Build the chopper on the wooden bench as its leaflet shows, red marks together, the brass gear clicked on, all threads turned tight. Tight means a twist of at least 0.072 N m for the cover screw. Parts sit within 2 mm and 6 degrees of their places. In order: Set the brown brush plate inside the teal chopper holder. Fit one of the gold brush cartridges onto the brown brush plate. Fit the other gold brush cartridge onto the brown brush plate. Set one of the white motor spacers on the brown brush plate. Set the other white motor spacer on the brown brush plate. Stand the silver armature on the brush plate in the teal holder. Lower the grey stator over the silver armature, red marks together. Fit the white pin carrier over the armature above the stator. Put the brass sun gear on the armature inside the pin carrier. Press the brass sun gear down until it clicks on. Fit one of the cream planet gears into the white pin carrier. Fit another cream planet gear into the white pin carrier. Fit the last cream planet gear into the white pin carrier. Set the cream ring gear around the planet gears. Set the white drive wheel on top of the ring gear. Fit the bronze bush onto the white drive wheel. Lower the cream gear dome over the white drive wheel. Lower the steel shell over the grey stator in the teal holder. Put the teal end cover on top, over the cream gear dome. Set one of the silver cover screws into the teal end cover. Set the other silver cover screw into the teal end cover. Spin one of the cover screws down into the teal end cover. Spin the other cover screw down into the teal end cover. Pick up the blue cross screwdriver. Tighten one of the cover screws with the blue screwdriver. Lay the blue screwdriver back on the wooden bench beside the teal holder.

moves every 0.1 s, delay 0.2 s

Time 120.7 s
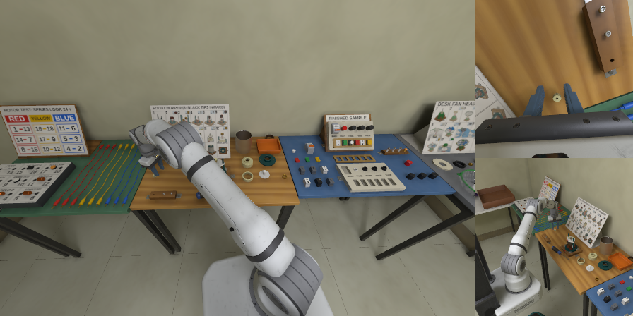C545 R400666393500600500467500405034e461570333

hold
hold
R496503501500497500500
R490507502500494500500
R483512504500491500500
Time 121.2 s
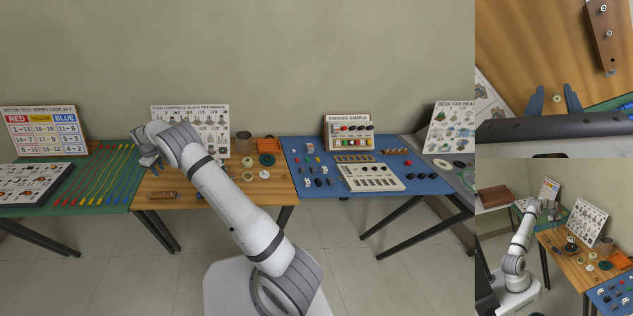C545 R399666393499600500469500405034e461570333

R479515505500488500500
R480517505500488500500
R484516503500491500500
R491513502501495500500
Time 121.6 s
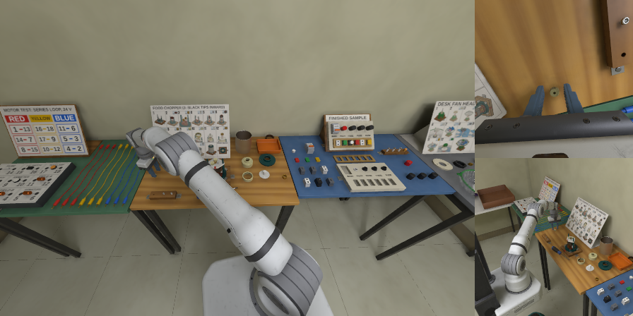C545 R392672395500600500484500401034e456582335

R497509501
R500505500
R500501500500500500500
hold
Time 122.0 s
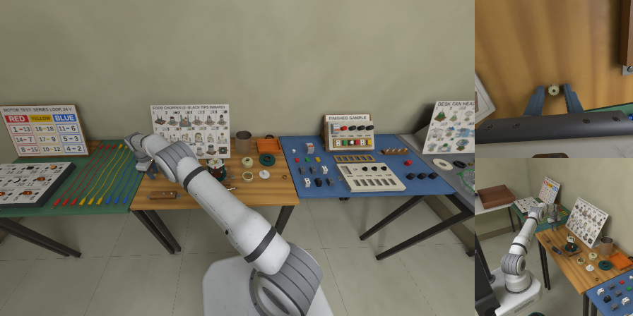C545 R389676395500600501488501401034e455587336

R500500500500500500467
hold
hold
hold
